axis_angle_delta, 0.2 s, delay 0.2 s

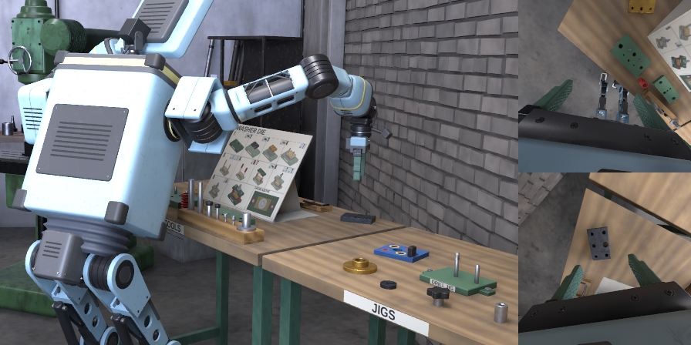R 492 -574 153, -1 0 -100, -99 -14 1, 82. L 395 177 333, 0 0 -100, 0 -100 0, 110. Base. Camera -1595 -1168 514, 90 40 -17, 41 -91 2

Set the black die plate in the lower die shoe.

right position: 1.1 -0.5 -8.4; rotation: -0.09 -0.05 -0.99 6.3
left position: 0.0 0.0 0.0
base: 0.0 0.0 0.0
